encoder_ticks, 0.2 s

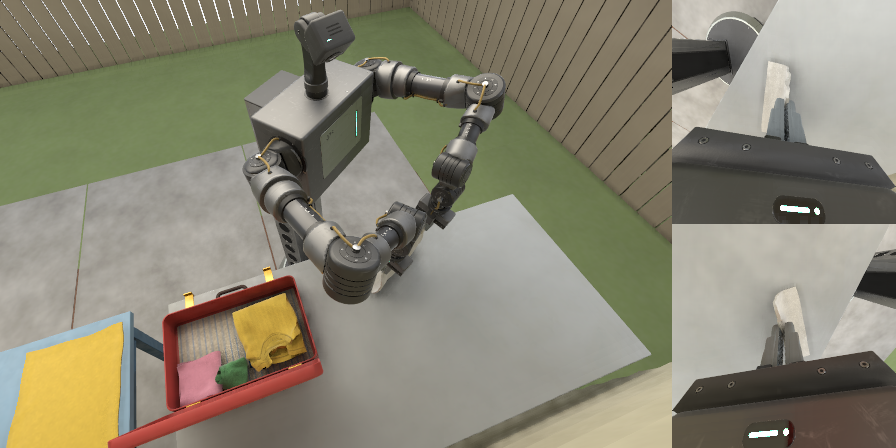R joints 103 26 -114 122 -67 7 103, 408 -178 207, -13 1 -99, -98 16 13, 5. L joints 101 3 -112 101 -68 15 87, 444 39 207, -13 3 -99, 98 -17 -13, 3. Torso joints 806. Base. Camera 570 -648 1146, -34 46 -82, 83 56 -3
3215,2344,750,3436,1284,2132,3218,5,3201,2083,778,3193,1275,2219,3037,3,806,0,0,2048

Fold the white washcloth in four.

3189,2338,735,3377,1288,2103,3168,7,3178,2070,754,3131,1289,2196,2993,0,806,0,0,2048
